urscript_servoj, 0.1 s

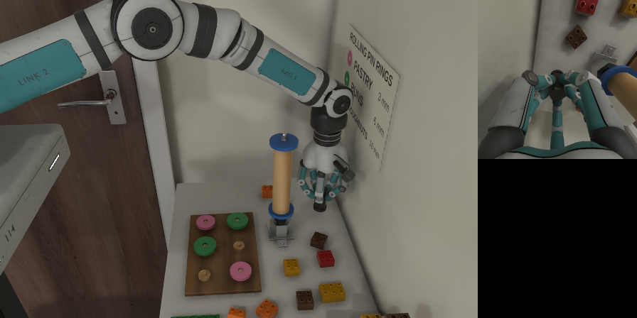R joints -22 66 59 0 54 -120, 706 259 828, 1 0 -100, -79 61 -1, 23, tips 0 -19 146, 19 -7 147, 11 16 147, -11 15 146, -18 -6 147. Torso joints 708. Base. Camera 506 -480 1444, 1 82 -57, 100 -3 -3
servoj([-0.3820, 1.1536, 1.0323, -0.0073, 0.9451, -2.1027])
rq_move(218)
set_thumb([0.000, -0.019, 0.146])
set_index([0.019, -0.007, 0.147])
set_middle([0.011, 0.016, 0.147])
set_ring([-0.011, 0.015, 0.146])
set_little([-0.018, -0.006, 0.147])
set_torso([0.708])
set_base([0.000, 0.000, 0.0000])

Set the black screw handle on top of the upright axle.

servoj([-0.4052, 1.0579, 1.0863, -0.0281, 0.9942, -2.1484])
rq_move(243)
set_thumb([0.000, -0.011, 0.142])
set_index([0.008, -0.003, 0.141])
set_middle([0.005, 0.005, 0.141])
set_ring([-0.005, 0.008, 0.141])
set_little([-0.007, -0.003, 0.141])
